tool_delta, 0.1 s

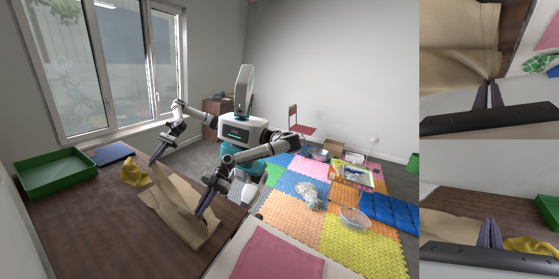R -291 500 813, -51 56 -65, -79 0 61, 3. L -26 582 542, -50 58 -64, 79 0 -61, 9. Base. Camera 1478, 1 41 91, 100 -3 0

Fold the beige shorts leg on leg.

R534500516500501500497 L479500511500500500496 B500500500
